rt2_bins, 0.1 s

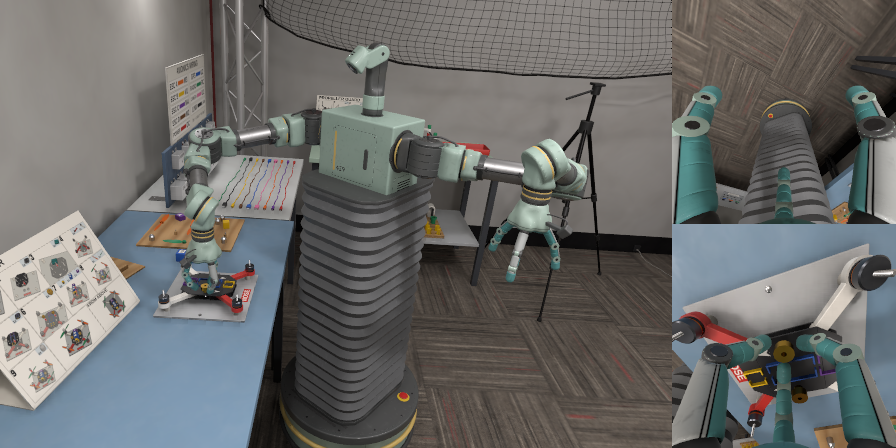R 547 -147 63, 0 -1 -100, -12 -99 1, 34, tips 0 -25 147, 21 12 147, -22 12 147. L 204 579 304, 0 0 -100, 99 15 0, 142, tips 0 82 147, 71 -41 147, -71 -41 147. Base. Camera 1245 873 810, -71 -57 -41, -65 76 6

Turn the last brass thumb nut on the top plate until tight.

0 128 128 128 128 128 173 193 128 128 128 128 128 128 128 128 128 128 128 128 128 128 128 0 128 128 128 128 128 128 128 128 128 128 128 128
